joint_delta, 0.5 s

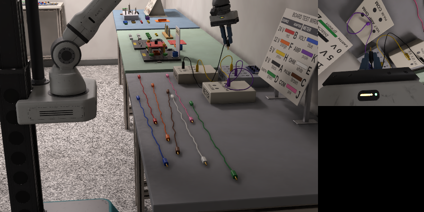R joints -7 37 69 -3 62 -49, 737 77 226, 21 -2 -98, -83 53 -18, 13. Torso joints 462. Base. Camera 218 -1826 590, 11 94 -32, 99 -12 -1

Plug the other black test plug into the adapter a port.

R443573401612416604488 B500500500
